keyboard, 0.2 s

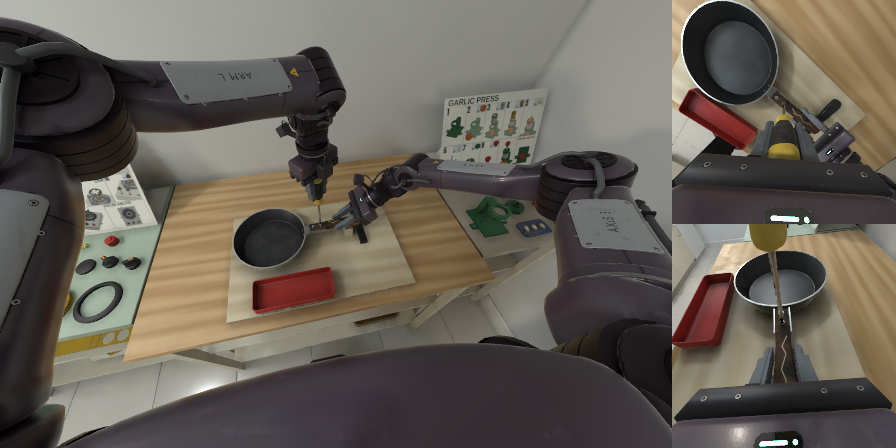R 6 563 427, -75 64 -16, -21 0 98, 29. L -49 420 415, 0 100 1, 68 -1 73, 29. Base. Camera 633, 0 80 60, 100 0 0

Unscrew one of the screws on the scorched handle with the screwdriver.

R> x29 L> q22 x29
